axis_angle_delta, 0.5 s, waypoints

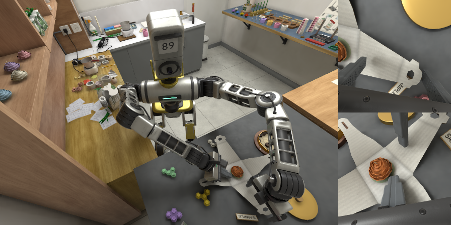R 457 236 17, 17 73 -66, 97 -23 0, 0. L 564 318 42, 0 0 -100, 96 30 0, 110. Base. Camera 690 32 721, -66 -5 -75, 2 100 -9

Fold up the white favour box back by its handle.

right position: -0.1 0.0 -0.5; rotation: -0.71 0.70 0.00 0.5
left position: -0.6 -0.2 0.1
